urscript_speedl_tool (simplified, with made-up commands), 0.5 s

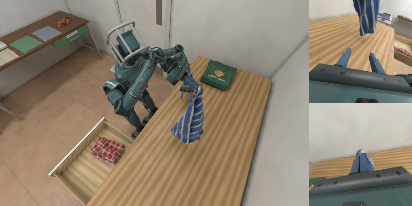R 160 452 401, 78 42 -46, -51 0 -86, 2. L 227 937 688, -17 34 -93, -98 0 18, 55. Base. Camera 1902, -3 82 57, 100 4 0

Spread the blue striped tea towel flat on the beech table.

right: speedl(in_tool([0.000, 0.000, 0.000, 0.00, 0.00, 0.00]), a=5)
right: rq_move(255)
left: speedl(in_tool([0.000, 0.000, 0.000, 0.00, 0.00, 0.00]), a=5)
left: rq_move(128)
set_base([0.000, 0.000, 0.000])
